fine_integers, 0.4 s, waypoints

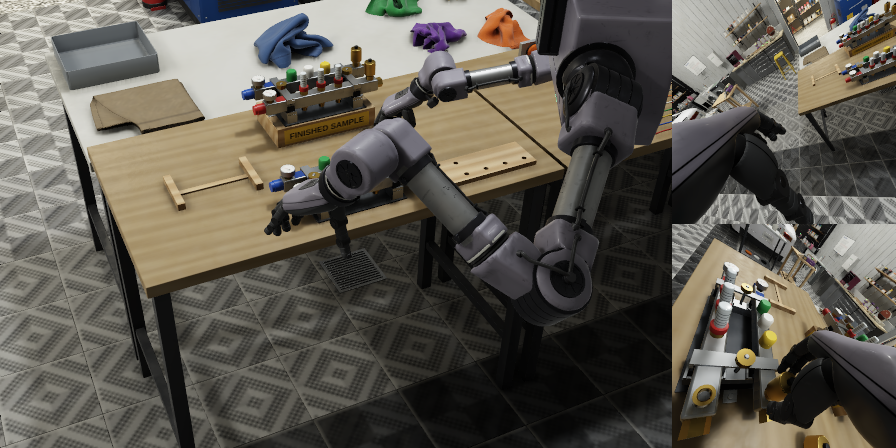R 385 -464 110, -1 -1 -100, 100 -5 -1, 40, tips 15 19 124, 23 74 126, 5 74 125, -11 40 65, -27 38 59. L 480 400 458, 0 0 -100, -82 57 0, 96, tips 15 12 123, 26 -105 124, 5 -106 125, -16 -106 122, -40 -102 103. Base. Camera 334 1490 1335, 8 -79 -61, -99 -10 -1
38466,-46387,10970,-22767,-21624,205,3990,1534,1923,12436,2293,7423,12559,500,7403,12547,-1131,3990,6515,-2712,3792,5880,47996,39968,45787,14493,-27827,41,9600,1504,1201,12308,2592,-10545,12443,500,-10621,12530,-1612,-10634,12168,-3973,-10203,10318,0,0,0

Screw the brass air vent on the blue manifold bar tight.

38464,-46529,11047,-13241,-28469,126,3822,1452,1939,12435,2290,7286,12558,500,7392,12549,-1132,3973,6567,-2720,3806,5909,48009,39986,45806,14502,-27836,31,9600,1500,1195,12310,2592,-10540,12445,500,-10616,12531,-1612,-10633,12168,-3972,-10201,10319,-3,3,2
